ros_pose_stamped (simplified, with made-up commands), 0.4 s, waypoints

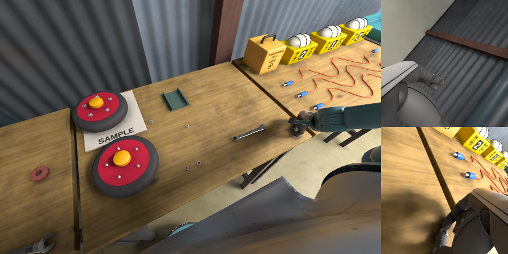R 290 -581 -4, -1 0 -100, 62 -78 0, 2, tips 18 34 106, 18 58 108, 6 43 70. L 434 438 631, 100 -9 2, -8 -96 -26, 96, tips 15 12 123, 21 -106 124, 4 -106 125. Base. Head -25 54. Camera 134 -31 534, 53 -25 -81, -42 -91 0
right_pose: {position: {x: 0.2898, y: -0.5808, z: -0.0038}, orientation: {x: -0.945, y: -0.328, z: 0.003, w: 0.001}}
right_gripper: {position: 0.0017}
right_thumb: {thumb_x: 0.0180, thumb_y: 0.0339, thumb_z: 0.1059}
right_index: {index_x: 0.0184, index_y: 0.0577, index_z: 0.1077}
right_middle: {middle_x: 0.0064, middle_y: 0.0434, middle_z: 0.0700}
left_pose: {position: {x: 0.4339, y: 0.4383, z: 0.6310}, orientation: {x: -0.688, y: 0.121, z: -0.713, w: 0.062}}
left_gripper: {position: 0.0960}
left_thumb: {thumb_x: 0.0151, thumb_y: 0.0119, thumb_z: 0.1231}
left_index: {index_x: 0.0212, index_y: -0.1056, index_z: 0.1243}
left_middle: {middle_x: 0.0041, middle_y: -0.1062, middle_z: 0.1253}
base: {forward: 0.0000, left: 0.0000, turn_left: 0.000}
head: {pan: -0.438, tilt: 0.941}

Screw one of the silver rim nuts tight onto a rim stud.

right_pose: {position: {x: 0.2905, y: -0.5795, z: -0.0018}, orientation: {x: -0.944, y: -0.329, z: 0.003, w: 0.000}}
right_gripper: {position: 0.0008}
right_thumb: {thumb_x: 0.0180, thumb_y: 0.0397, thumb_z: 0.1037}
right_index: {index_x: 0.0195, index_y: 0.0512, index_z: 0.1046}
right_middle: {middle_x: 0.0064, middle_y: 0.0435, middle_z: 0.0656}
left_pose: {position: {x: 0.4340, y: 0.4382, z: 0.6310}, orientation: {x: -0.688, y: 0.121, z: -0.713, w: 0.062}}
base: {forward: -0.0002, left: -0.0005, turn_left: 0.000}
